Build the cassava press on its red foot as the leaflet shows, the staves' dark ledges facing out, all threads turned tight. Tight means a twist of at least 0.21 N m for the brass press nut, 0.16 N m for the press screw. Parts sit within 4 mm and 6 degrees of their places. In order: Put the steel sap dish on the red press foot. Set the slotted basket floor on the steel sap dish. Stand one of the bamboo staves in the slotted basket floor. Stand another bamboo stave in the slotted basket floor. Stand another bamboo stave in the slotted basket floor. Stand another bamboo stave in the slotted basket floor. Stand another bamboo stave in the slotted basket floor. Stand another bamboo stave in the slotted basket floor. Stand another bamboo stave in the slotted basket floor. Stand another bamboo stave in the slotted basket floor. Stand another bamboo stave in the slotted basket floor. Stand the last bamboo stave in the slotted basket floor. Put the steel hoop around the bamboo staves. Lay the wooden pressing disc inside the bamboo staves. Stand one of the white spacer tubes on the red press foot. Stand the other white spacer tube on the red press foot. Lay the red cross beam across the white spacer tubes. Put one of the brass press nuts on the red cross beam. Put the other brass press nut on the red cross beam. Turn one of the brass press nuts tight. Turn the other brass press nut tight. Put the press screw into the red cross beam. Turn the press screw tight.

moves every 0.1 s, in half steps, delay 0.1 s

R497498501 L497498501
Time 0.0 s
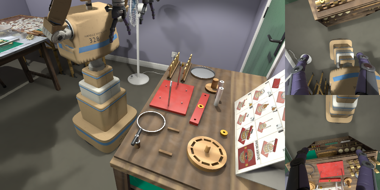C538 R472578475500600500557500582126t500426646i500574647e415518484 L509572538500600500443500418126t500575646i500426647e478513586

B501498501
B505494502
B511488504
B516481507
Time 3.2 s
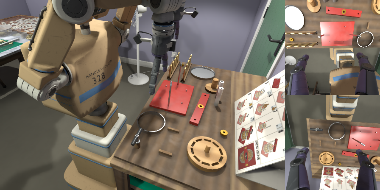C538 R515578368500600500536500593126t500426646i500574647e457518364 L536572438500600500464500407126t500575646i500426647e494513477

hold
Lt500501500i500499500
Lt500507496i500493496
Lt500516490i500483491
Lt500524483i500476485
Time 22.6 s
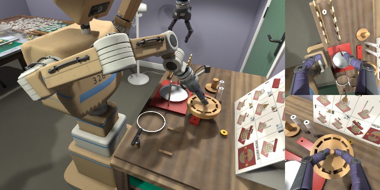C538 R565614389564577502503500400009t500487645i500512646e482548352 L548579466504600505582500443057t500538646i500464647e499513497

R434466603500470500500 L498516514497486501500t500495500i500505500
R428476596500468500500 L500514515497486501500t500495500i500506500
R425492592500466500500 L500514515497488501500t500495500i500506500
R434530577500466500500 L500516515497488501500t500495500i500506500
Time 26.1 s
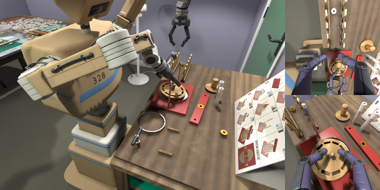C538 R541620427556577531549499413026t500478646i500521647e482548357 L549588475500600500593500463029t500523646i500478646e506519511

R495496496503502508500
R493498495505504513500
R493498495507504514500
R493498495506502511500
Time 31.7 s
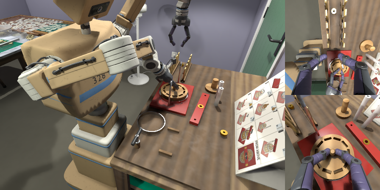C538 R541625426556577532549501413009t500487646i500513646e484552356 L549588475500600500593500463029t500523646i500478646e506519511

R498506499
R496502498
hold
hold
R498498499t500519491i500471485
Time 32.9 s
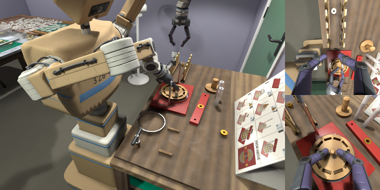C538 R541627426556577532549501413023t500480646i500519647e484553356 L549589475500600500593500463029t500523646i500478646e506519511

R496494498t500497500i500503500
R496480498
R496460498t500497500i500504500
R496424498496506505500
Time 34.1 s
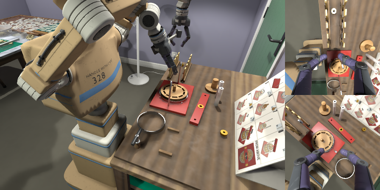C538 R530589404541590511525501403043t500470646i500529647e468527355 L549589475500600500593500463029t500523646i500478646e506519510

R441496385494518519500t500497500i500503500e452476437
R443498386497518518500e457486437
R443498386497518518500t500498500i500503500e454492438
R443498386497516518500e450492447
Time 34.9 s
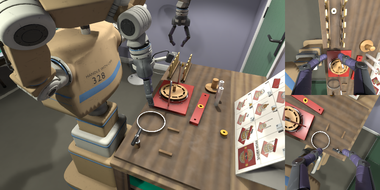C538 R506588354519598501499501400054t500465646i500535647e445521329 L549588475500600500593500463029t500523646i500478646e506519511

R443500386499516517500e460496481
R446498389499518517500
R447498392499518517500 L497498501
R458498418499512513500e491496501
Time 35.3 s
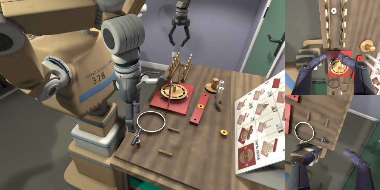C538 R495589333508600500488501401057t500463646i500536647e435521322 L549588475500600500593500463029t500523646i500478646e506519511

R469500444498508510500e495490511
R482498471e502492512
R494498493499502502500e506496507
Re507500505
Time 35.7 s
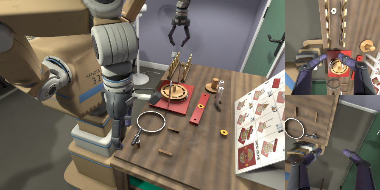C538 R489589319501600500481501402057t500463646i500536647e432520323 L549588475500600500593500463029t500523646i500478646e506519511

hold
hold
R497492501e506496500 L497492501e507498499
R497482501e508490497 L497484501e511492500
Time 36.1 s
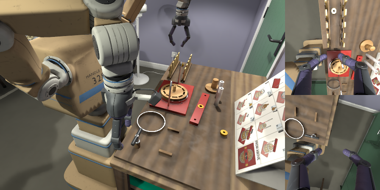C538 R489589319500600501481501402057t500463646i500536647e432519323 L549588475500600500593500463029t500523646i500478646e506519511

R497474501e508482497 L497474501e511484500
R497466501e508472497 L497466501e510476497
R497458501e507464499 L497456501e506464496
R497450501e508460501 L497450501e501458492
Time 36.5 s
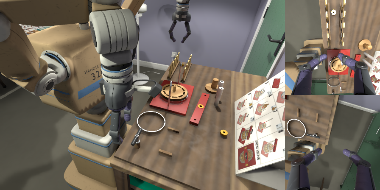C538 R489582319500600500481501402057t500463646i500536647e433515322 L549582475501600500593499463029t500523646i500478646e507516511

R498442499498500499500e508458508 L497444501e496454488
R498452499e508460506 L497452501e497458490
R497458501e507462503 L497458501e500460494
R499458502e506460502 L498458499e502460494
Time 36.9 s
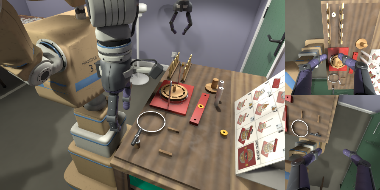C538 R489571319501600500481500402057t500463646i500536647e433506323 L549571475500600500593500463029t500523646i500478646e506506510

R499458502e506460502 L498456499e502460494
R497456501e506460502 L497456501e502460496
R497454501e505460504 L497456501e502460496
R497458501e506460502 L497458501e502460496
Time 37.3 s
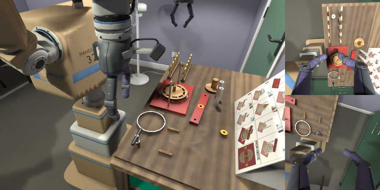C538 R489562319501600500481500402057t500463646i500536647e434497323 L549562475500600500593500463029t500523646i500478646e506497510

R497458501e506460502 L497458501e502460496
R497456501e505460504 L497456501e502460494
R497458501e506460502 L497456501e502460494
R497460501e506462502 L497458501e502460494
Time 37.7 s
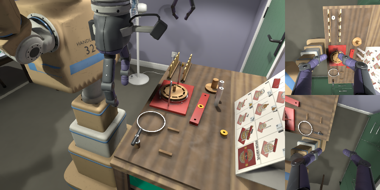C538 R489553319500600500481500402057t500463646i500536647e434487324 L549553475500600500593500463029t500523646i500478646e506487509

R497456501e506460502 L497458501e502460494
R497456501e506460502 L497458501e502460494
R497458501e506460502 L497458501e503460497
R497458501e506460502 L497458501e504460495
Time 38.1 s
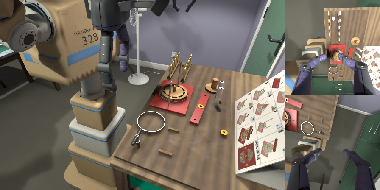C538 R489544319501600500481500402057t500463646i500536647e434479324 L549544475500600500593500463029t500523646i500478646e506478509

R497458501e507460503 L497456501e502460494
R497458501e507462503 L497458501e502462494
R497456501e507460503 L497456501e502460494
R497458503e506462500 L497458501e502460494
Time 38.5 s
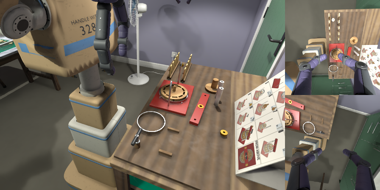C538 R489536319500600500481500402057t500463646i500536647e434470324 L549536475500600500593500463029t500523646i500478646e506469509

R497466503e505464498 L497464501e505464498
R497472501e505468493 L497472501e507468503
R497482501e506480496 L497482501e506480500
R497492501
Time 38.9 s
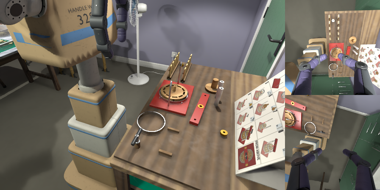C538 R489528319501600500481500402057t500463646i500536647e434461323 L549528475500600500593500463029t500523646i500478646e506461510

hold
hold
hold
R500510511501500498500t500495500i500505500e500502496 L500516511t500499500i500501500e503504508
R503528523500498494500t500494500i500506500e492506488 L503538523t500495499i500506499e507510525
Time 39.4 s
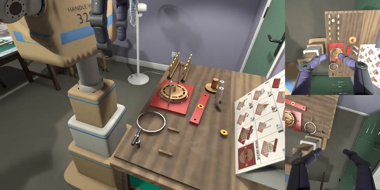C538 R489528319501600500481500402057t500463646i500536647e433461323 L549528475500600500593500463029t500523646i500478646e506460510

R508548538497498490500t500493500i500508500 L507564540t500499500i500501500e517528542
R512564550497498486500i500505500 L510586554t500495498i500507498e527544556
R514570555498496484500t500494500i500506500 L514596560t500501501i500499501e527552554
R513574557499496482500t500495500i500505500 L514600560t500500501i500500501e528560553
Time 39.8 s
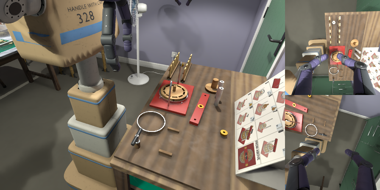C538 R491539326507600498482499402071t500456646i500543647e432464318 L551542483500600500593500463023t500520646i500481646e509466519

R514574555499496482500t500494500i500506500 L513598557i500498501e529566551
R514576555499496482500t500495500i500505500 L512600559t500499500i500501500e528574548
R514576555501496483500t500495500i500505500 L514600560501502498500t500499500i500501500e524580547
R512576555501496483500t500495500i500505500e555536497 L514600560e520584541
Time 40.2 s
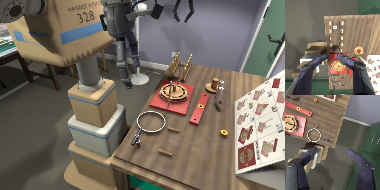C538 R495556338519598496485499401083t500450646i500549647e437470314 L555565496500600500593500463023t500520646i500481647e515481531

R513576553499496482500t500495500i500505500 L513598557e513582536
R513576553499496482500i500504500 L513596557e509580530
R513576553499496482500t500496500i500505500 L513598557e508580523
R513578553499496482500t500496500i500505500 L513600557e507576516
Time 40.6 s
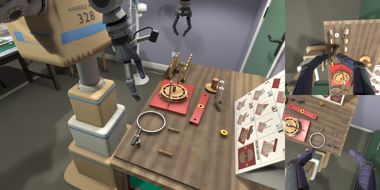C538 R499573350530595496488500401094t500444646i500554647e451477316 L559587509499600500593500462021t500519646i500482647e518499539

R515578554501496483500t500495500i500506500 L513602553e504568510
R513578553501496483500t500496500 L511598546499502497500
R512578550499496482500t500495500i500505500 L505572526e507550499
R512578550499496482500t500496500i500504500 L501544509
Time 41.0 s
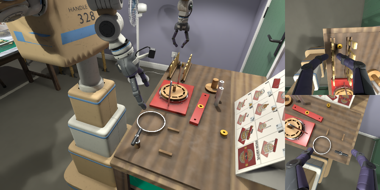C538 R503590362541591496490501400105t500439646i500560647e468489325 L562610521499600500592501462021t500519646i500482647e520513541

R511578546499496482500t500495500i500506500e556604549 L497518501
R511580541499496482500t500496500e539614536 L497502497
R508584538499496482500t500496500i500504500e521626524 L497496497
R506584533499496482500e501628507
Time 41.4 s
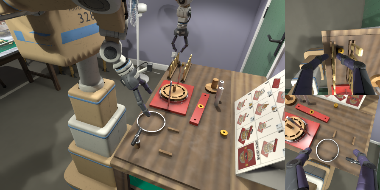C538 R507608373552585497493501400117t500433646i500566647e481510337 L562617522500600500592500462021t500519646i500482647e520518541

R503588525499496482500e481626488
R498586514498496484500e477598488
R497566503498498488500e483558495
R498542499e491528501
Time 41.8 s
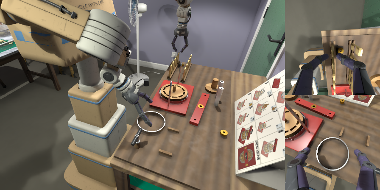C538 R508627379562579497495501400121t500431646i500568647e478536336 L562617522500600499592499461021t500519646i500482647e520518541

R496522498500498496500e499510502
Re501498503
hold
hold
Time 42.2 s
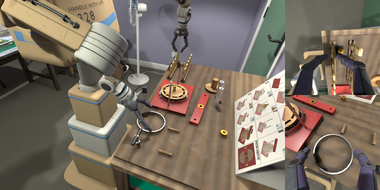C538 R508633379564577497496500400121t500431646i500568647e477540336 L562617522500600499592500461021t500519646i500482647e520518541

hold
hold
L497494497
hold
hold
